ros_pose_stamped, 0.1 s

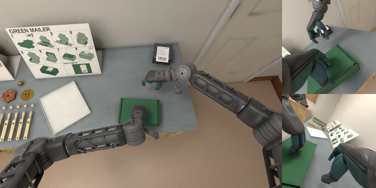R 524 -47 943, -1 19 -98, 27 94 18, 36, tips 15 10 125, 15 77 126, 6 44 74, -10 40 66. L 356 -2 913, -7 0 -100, -99 11 7, 43, tips 15 -20 124, 21 -79 126, 4 -76 125, -12 -79 122. Base. Head 0 69. Camera 216 0 1617, 36 0 -93, 0 -100 0
right_pose: {position: {x: 0.5237, y: -0.0467, z: 0.9432}, orientation: {x: -0.135, y: -0.986, z: -0.096, w: 0.019}}
right_gripper: {position: 0.0358}
right_thumb: {thumb_x: 0.0152, thumb_y: 0.0097, thumb_z: 0.1247}
right_index: {index_x: 0.0152, index_y: 0.0773, index_z: 0.1256}
right_middle: {middle_x: 0.0061, middle_y: 0.0436, middle_z: 0.0741}
right_ring: {ring_x: -0.0100, ring_y: 0.0403, ring_z: 0.0660}
left_pose: {position: {x: 0.3559, y: -0.0025, z: 0.9134}, orientation: {x: 0.667, y: -0.744, z: -0.025, w: 0.026}}
left_gripper: {position: 0.0429}
left_thumb: {thumb_x: 0.0149, thumb_y: -0.0198, thumb_z: 0.1242}
left_index: {index_x: 0.0212, index_y: -0.0792, index_z: 0.1255}
left_middle: {middle_x: 0.0039, middle_y: -0.0762, middle_z: 0.1247}
left_ring: {ring_x: -0.0123, ring_y: -0.0787, ring_z: 0.1216}
base: {forward: 0.0000, left: 0.0000, turn_left: 0.000}
head: {pan: -0.001, tilt: 1.200}

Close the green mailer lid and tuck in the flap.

right_pose: {position: {x: 0.5378, y: -0.0579, z: 0.9495}, orientation: {x: -0.246, y: -0.960, z: -0.133, w: -0.027}}
right_gripper: {position: 0.0253}
right_thumb: {thumb_x: 0.0149, thumb_y: 0.0181, thumb_z: 0.1245}
right_index: {index_x: 0.0152, index_y: 0.0723, index_z: 0.1256}
right_middle: {middle_x: 0.0061, middle_y: 0.0431, middle_z: 0.0742}
right_ring: {ring_x: -0.0101, ring_y: 0.0405, ring_z: 0.0662}
left_pose: {position: {x: 0.3500, y: -0.0024, z: 0.9005}, orientation: {x: 0.666, y: -0.744, z: -0.045, w: 0.047}}
left_gripper: {position: 0.0414}
left_thumb: {thumb_x: 0.0149, thumb_y: -0.0178, thumb_z: 0.1242}
left_index: {index_x: 0.0216, index_y: -0.0773, index_z: 0.1258}
left_middle: {middle_x: 0.0039, middle_y: -0.0752, middle_z: 0.1247}
left_ring: {ring_x: -0.0123, ring_y: -0.0788, ring_z: 0.1216}
base: {forward: 0.0001, left: -0.0001, turn_left: 0.000}
head: {pan: 0.002, tilt: 1.199}
